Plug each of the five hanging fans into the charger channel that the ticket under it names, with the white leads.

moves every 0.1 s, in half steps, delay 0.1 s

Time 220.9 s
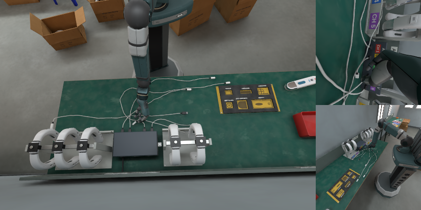C570 R461736313440570460556500417011t515529624i515567625m506544574e478612378

R486526488500502500500
R487522492500502500500
R490520495
R494516495
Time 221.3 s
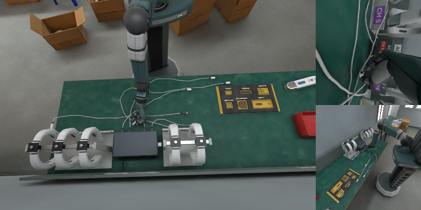C570 R458741310440570461554500416011t515529624i515567625m506544574e476617376

R499514498
Ri500499500
R500502500
Rt500504500i500496500
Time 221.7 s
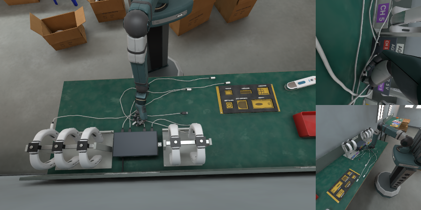C570 R458744310440570461554500416011t515529624i515567626m506544574e476619376

Ri500496500
Ri500496500
Rt500503500i500495500
Rt500503500i501495500
